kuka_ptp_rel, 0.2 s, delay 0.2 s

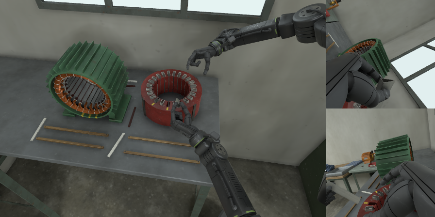R joints 76 47 -111 56 10 62 124, 570 -219 222, -31 82 -48, 86 45 22, 39, tips 13 4 105, 13 75 106, 5 37 63, -8 34 56, -18 33 50. L joints 2 1 -37 86 56 34 45, 517 -29 210, 63 -69 35, -73 -68 -1, 0, tips 13 -32 103, 14 -49 105, 5 -37 54, -9 -36 48, -18 -35 44. Torso joints 845. Base. Camera 248 386 742, 42 -52 -75, -78 -63 0

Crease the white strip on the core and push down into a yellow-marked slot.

R: GRIP(39.3)
L: PTP_REL {A1 3.05, A2 3.43, A3 -0.55, A4 2.43, A5 1.19, A6 -8.03, A7 0.76}
L: SET_thumb({thumb_x -0.7, thumb_y -1.4, thumb_z -0.7})
L: SET_middle({middle_x 0.0, middle_y 0.0, middle_z 1.1})
L: SET_ring({ring_x 0.0, ring_y 1.1, ring_z 0.8})
